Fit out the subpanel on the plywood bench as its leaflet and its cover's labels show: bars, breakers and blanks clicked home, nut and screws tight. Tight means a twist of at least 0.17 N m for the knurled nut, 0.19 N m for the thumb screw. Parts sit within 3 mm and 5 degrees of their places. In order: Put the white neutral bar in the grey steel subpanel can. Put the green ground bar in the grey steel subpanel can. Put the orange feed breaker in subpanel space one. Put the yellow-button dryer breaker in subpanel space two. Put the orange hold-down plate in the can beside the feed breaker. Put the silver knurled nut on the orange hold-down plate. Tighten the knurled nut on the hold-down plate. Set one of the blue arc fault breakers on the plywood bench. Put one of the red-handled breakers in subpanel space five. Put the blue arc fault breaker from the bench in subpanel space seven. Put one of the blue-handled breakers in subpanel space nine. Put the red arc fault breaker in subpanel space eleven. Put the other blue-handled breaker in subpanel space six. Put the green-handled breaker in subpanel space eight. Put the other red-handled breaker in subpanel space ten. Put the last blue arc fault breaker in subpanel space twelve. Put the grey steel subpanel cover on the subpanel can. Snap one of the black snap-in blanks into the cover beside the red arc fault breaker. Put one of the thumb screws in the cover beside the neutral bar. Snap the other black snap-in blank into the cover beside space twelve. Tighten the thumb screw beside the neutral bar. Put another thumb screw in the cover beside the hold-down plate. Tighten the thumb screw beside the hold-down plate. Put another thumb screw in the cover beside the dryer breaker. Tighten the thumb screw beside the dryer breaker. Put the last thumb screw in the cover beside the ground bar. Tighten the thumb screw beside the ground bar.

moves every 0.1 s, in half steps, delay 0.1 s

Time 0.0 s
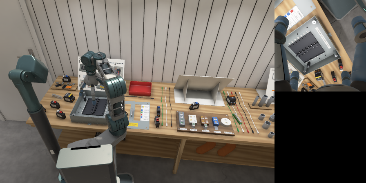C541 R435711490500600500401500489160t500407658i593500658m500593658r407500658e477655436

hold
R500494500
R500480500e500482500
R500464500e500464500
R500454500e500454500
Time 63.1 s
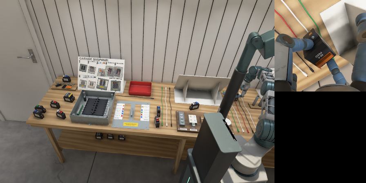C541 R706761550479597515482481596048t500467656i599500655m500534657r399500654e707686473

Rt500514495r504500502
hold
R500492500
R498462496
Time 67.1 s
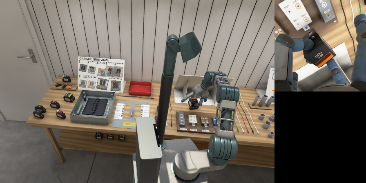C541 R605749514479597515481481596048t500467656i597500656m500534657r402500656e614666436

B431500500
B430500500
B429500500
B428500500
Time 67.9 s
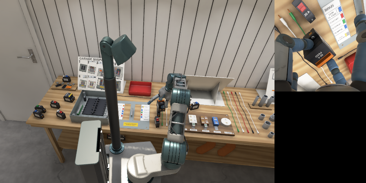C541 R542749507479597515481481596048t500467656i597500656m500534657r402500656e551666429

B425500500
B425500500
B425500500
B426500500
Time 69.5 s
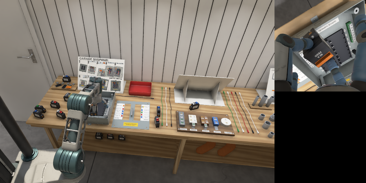C541 R419749495480597515481481596048t500466657i597500656m500533657r402500656e428666417

B447500500
B450500500
B453500500
B456500500
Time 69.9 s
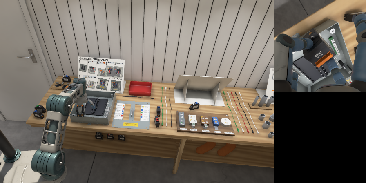C541 R397749492479597515481481596048t500466657i597500656m500533657r402500656e406666415

B459500500
B462500500
B466500500
B469500500
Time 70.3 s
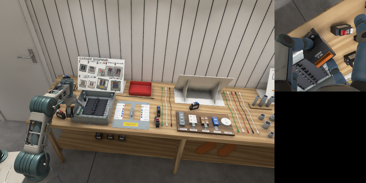C541 R380749491480597515481481596048t500466657i597500656m500533657r402500656e389666413

B472500500
B476500500
B480500500
B483500500
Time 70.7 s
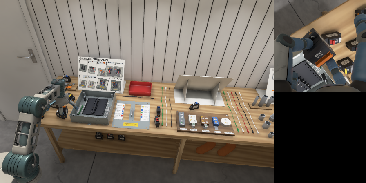C541 R370749490479597515481481596048t500466657i597500656m500533657r402500656e378666412

B487500500
B491500500
B494500500
hold
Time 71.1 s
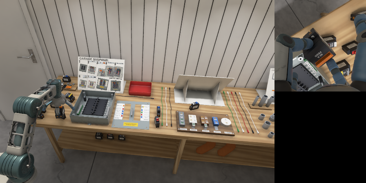C541 R365749489479597515482481596048t500466657i597500656m500533657r402500656e374666411

B502501504
B507501512
B511501520
B515501527
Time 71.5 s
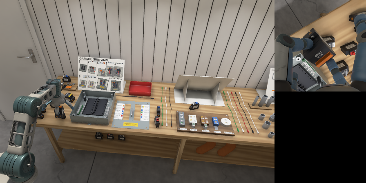C541 R363749491479597515478481596048t500466657i597500656m500533657r402500656e375666414

B518501534
B522501541
R497498500 B525502547
B529502553
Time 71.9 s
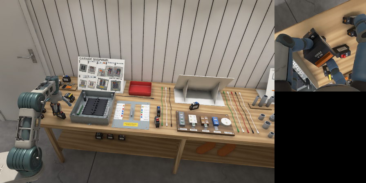C541 R355749498477597512466481592048t500466657i597500656m500533657r402500656e376666423

B532502557
B534502561
B536503567
B539503572
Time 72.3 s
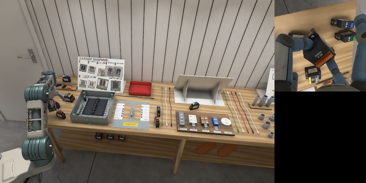C541 R341749507475597507449481584048t500466657i597500656m500533657r402500656e376666438

B540503575
B541503577
R498498499 B543504580
B544504581
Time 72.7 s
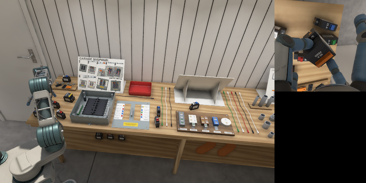C541 R321749514474597501430481569048t500466657i597500656m500533657r402500656e372666455

B543504580
B543504579
B543504579
B542504577
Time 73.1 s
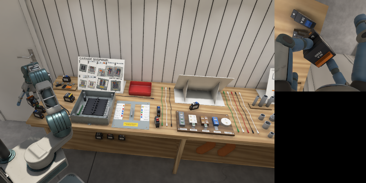C541 R299749517475597495415481550048t500466657i597500656m500533657r402500656e364666472

B540503574
B538503571
B537503568
B535503564
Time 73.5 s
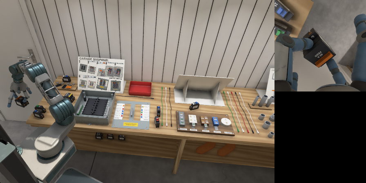C541 R280749514477597489406481529048t500466657i597500656m500533657r402500656e353666485

B531503557
B528502551
R501498498 B525502543
B522502537
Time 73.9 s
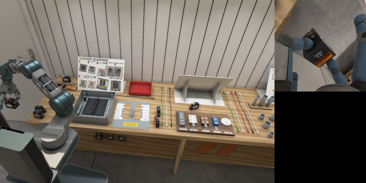C541 R266749509479597485403481512048t500466657i597500656m500533657r402500656e343666493

R502498501 B518501531
B515501524
R502498501 B511501518
B506501512
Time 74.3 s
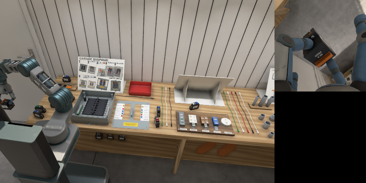C541 R260749507480597483402481504048t500466657i597500656m500533657r402500656e338666497

R502498501 B502501506
hold
hold
R544498512498526493500 B500500500
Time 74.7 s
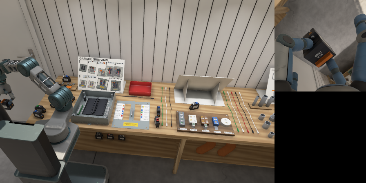C541 R259749507480597483402481504048t500466657i597500656m500533657r402500656e337666498

R588498524497552485500
R610496532495562483500
R607498529495562483500
R604500527497562482500
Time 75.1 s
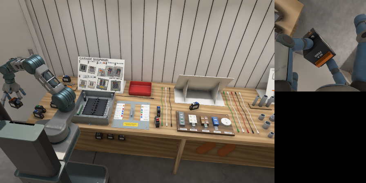C541 R280749513485598488411492544048t500466657i597500656m500533657r402500656e352660496

R606498528497562482500
R607498529498562483500
R606500531500562484500
R604498529501562486500
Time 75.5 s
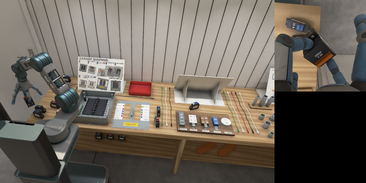C541 R303750519492599492440502580048t500466657i597500656m500533657r402500656e365654493

R604498529501562486500
R606498528504562485500
R607500529506562487500
R604498529504562488500
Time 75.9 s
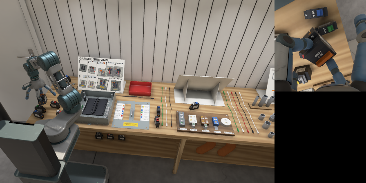C541 R326750525498600497483503599048t500466657i597500656m500533657r402500656e378650490

R604498529506564489500
R604500529509564489500
R604500529509562489500
R604498529507562491500
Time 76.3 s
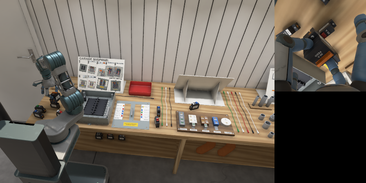C541 R349750532505600501531497595048t500466657i597500656m500533657r402500656e388648486

R606498531509564492500
R606500531512564492500
R604500529513562493500e537500486
R604500529515562494500e537504489
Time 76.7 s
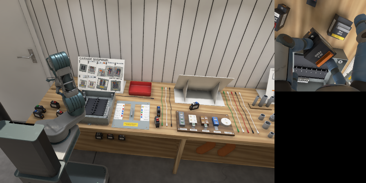C541 R371750539511599505571488570048t500466657i597500656m500533657r402500656e396648483

R606498528515562494500
R604498529517562495500
R602500530517562495500
R598502527518562497500
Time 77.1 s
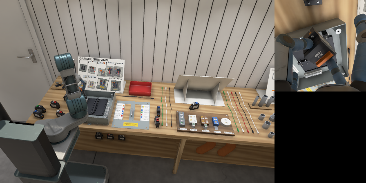C541 R394750545518598509594480529048t500466657i597500656m500533657r402500656e403648482

R588506524517556498500
R565524518513538500500
R540542511508518499500
R516556505
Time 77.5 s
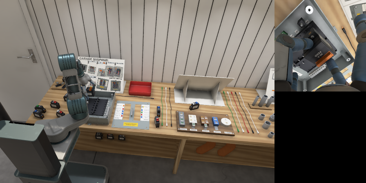C541 R409755549522597512598478497048t500466657i597500656m500533657r402500656e406650485

R503558500501500498500
R498538499
R498512499
R498500499
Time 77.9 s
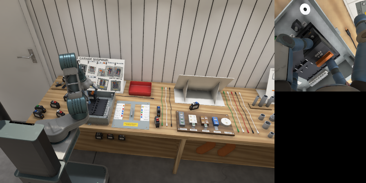C541 R410764549523597513597478497048t500466657i597500656m500533657r402500656e404652490

hold
hold
R501502498500502500500
R501506496501502498500
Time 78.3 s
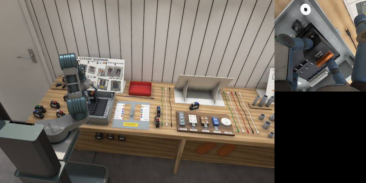C541 R410764549523597513597478497048t500466657i597500656m500533657r402500656e404652490

R500508497
R500508500
R500510500
R500510500
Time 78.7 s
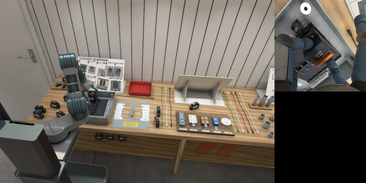C541 R410766549523596513597477496047t500466657i597500656m500533657r402500656e404652491

R500510500
R503510500
R503510500
R501510498
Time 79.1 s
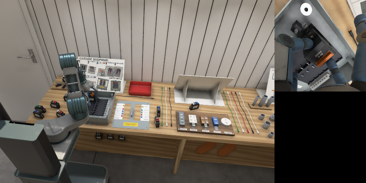C541 R410768549523596513597477496047t500466657i597500656m500533657r402500656e403653492

R500512500
R499516502
R500518500
R500514500
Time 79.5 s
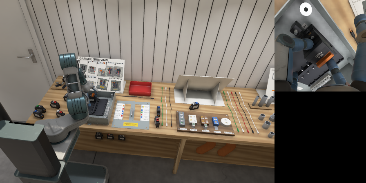C541 R410770549523596513597477495047t500467656i597500656m500534657r402500656e403654494

R500518500
R500522500
R501526498t500514495m500473489
R503526500
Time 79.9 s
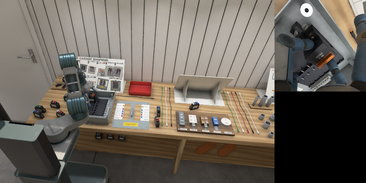C541 R409771549524596514597477495047t500469655i597500656m500535657r402500656e402654494

R502500501499500502500
hold
hold
R502502501500498500500
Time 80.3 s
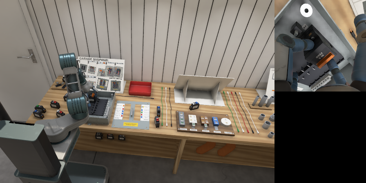C541 R409770549524596514597477495047t500469655i597500656m500535657r402500656e402654494

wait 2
R503498500
R503494500
hold
R502496501500498500500
